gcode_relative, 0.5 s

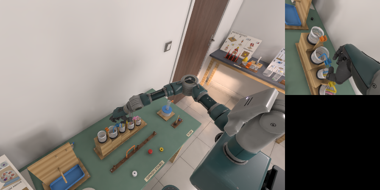R 609 70 190, 0 -1 -100, 78 63 -1, 13, tips 17 27 106, 17 67 108, 6 43 74, -10 41 65, -21 39 59. Base. Camera 138 408 1005, 47 -54 -69, -70 -71 8

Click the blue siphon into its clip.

G91 G1 X1.0 Y6.6 Z-2.0 A-0.2 B0.0 C36.4 S13.1
